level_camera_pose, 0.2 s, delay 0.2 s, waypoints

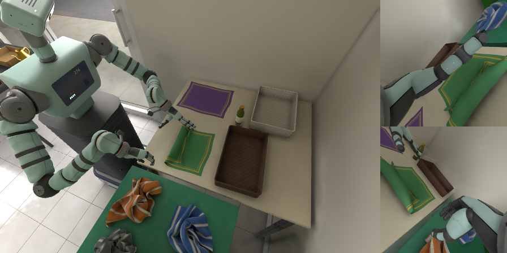R -238 705 355, 14 99 -3, 98 -14 -17, 31, tips 13 17 104, 17 61 106, 3 61 105. L -106 734 573, 11 99 -6, -88 13 45, 81, tips 102 -1 27, 22 -121 82, 3 -129 86. Base. Camera 838, -5 79 61, 100 7 0
R441676339514599497598486483031t500500500i500500500m500500500 L474684393511599494412513545081t500500500i500500500m500500500 B500500500

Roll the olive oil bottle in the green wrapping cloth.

R441676339513599498597487482031i501499500m500499500 L474684393511599494412513546080
